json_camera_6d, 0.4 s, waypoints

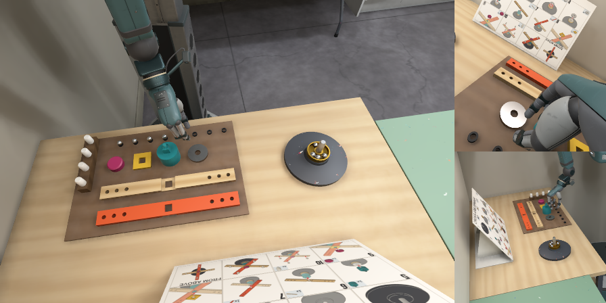R -112 -57 666, 29 48 83, 10 85 -52, 13, tips 15 27 124, 15 67 126, 6 43 74. Base. Camera 605, -5 -51 -86
{"arm": {"position": [-0.112, -0.057, 0.666], "rotation": [0.952, -0.235, -0.197, 0.102, 0.848, -0.521], "gripper": 0.013, "thumb": [0.015, 0.027, 0.124], "index": [0.015, 0.067, 0.126], "middle": [0.006, 0.043, 0.074]}, "base": [0.000, 0.000, 0.000]}

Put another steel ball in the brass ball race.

{"arm": {"position": [-0.207, -0.066, 0.692], "rotation": [0.934, -0.031, -0.357, -0.165, 0.849, -0.503], "gripper": 0.013, "thumb": [0.015, 0.027, 0.125], "index": [0.015, 0.067, 0.126], "middle": [0.006, 0.043, 0.073]}, "base": [0.000, 0.000, 0.000]}
